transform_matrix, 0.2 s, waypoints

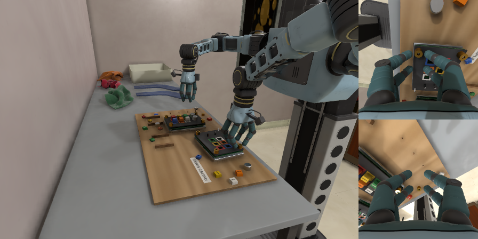R 382 -318 93, 0 0 -100, -62 -78 0, 22, tips 18 -19 131, 19 19 131, -19 19 131, -19 -19 131. L 335 76 54, 1 -6 -100, 99 16 0, 22, tips 19 19 131, 19 -19 131, -19 -19 131, -19 19 131. Base. Camera 693 629 403, -25 -89 -39, -96 27 0
right matrix: 0.784 -0.621 -0.004 0.382 -0.621 -0.784 0.002 -0.318 -0.005 0.001 -1.000 0.093; gripper: 0.022; thumb: 0.018 -0.019 0.131; index: 0.019 0.019 0.131; middle: -0.019 0.019 0.131; ring: -0.019 -0.019 0.131
left matrix: -0.157 0.988 0.009 0.335 0.986 0.157 -0.059 0.076 -0.060 0.000 -0.998 0.054; gripper: 0.022; thumb: 0.019 0.019 0.131; index: 0.019 -0.019 0.131; middle: -0.019 -0.019 0.131; ring: -0.019 0.019 0.131
base: 0.000 0.000 0.000

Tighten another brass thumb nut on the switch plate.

right matrix: 0.784 -0.621 -0.004 0.382 -0.621 -0.784 0.003 -0.318 -0.005 0.000 -1.000 0.093; thumb: 0.018 -0.020 0.131
left matrix: -0.602 0.798 0.035 0.343 0.797 0.603 -0.047 0.079 -0.058 -0.001 -0.998 0.054; thumb: 0.019 0.020 0.130; middle: -0.019 -0.018 0.131; ring: -0.019 0.018 0.131
